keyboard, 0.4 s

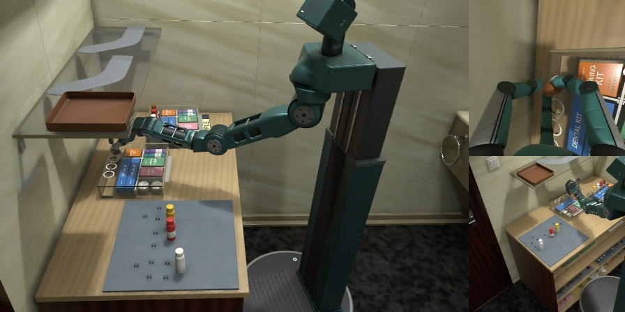R -456 916 1380, -55 79 28, 69 62 -37, 21, tips 0 -15 150, 18 11 151, -18 10 152. Base. Camera 1014, 2 57 82, 100 -4 0

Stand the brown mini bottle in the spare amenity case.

> z14 thumb 0 -12 4 index 13 8 5 middle -13 7 5
